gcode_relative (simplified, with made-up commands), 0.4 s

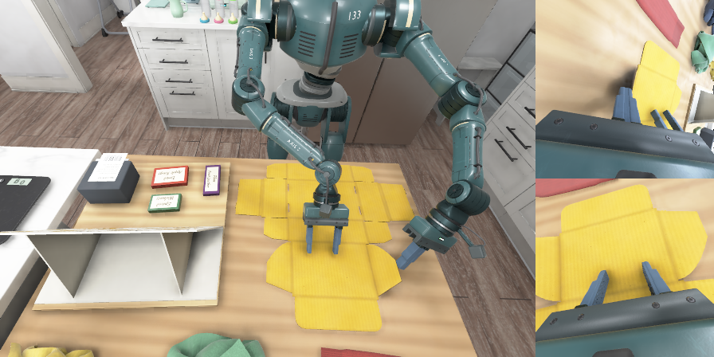R 655 7 18, 63 2 -78, 4 -100 0, 60. L 694 195 52, 43 -45 -78, 5 -86 51, 0. Base. Camera 954 -128 660, -64 -4 -77, -7 100 2

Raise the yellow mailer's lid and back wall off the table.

T2 G91 G1 X0.6 Y-16.4 Z6.2 A-13.8 B-0.7 C-0.5 S16.0
